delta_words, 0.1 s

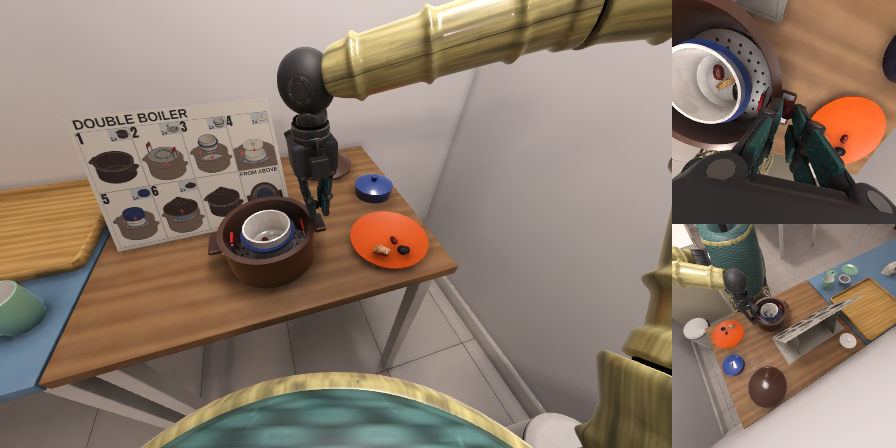R -41 335 408, 1 100 0, 94 -1 33, 15. Head -1 44. Camera 464, 0 69 72, 100 0 0

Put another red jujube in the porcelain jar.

R left 51 up 3 near 16 tipaway 0 close 4
